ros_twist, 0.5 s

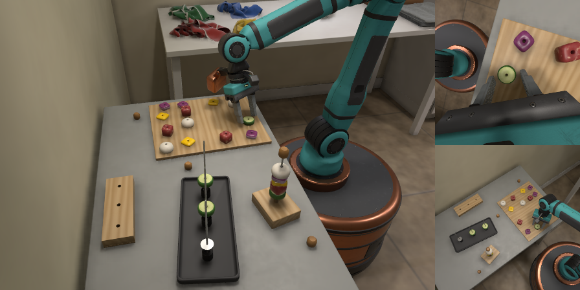R 391 208 37, -23 20 -95, 66 75 0, 54. Camera 397 1142 660, 8 -78 -63, -100 -9 0

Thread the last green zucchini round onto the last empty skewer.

twist: {linear: {x: -0.001, y: -0.001, z: -0.008}, angular: {x: 0.00, y: 0.01, z: 0.00}}
gripper: {position: 0.034}
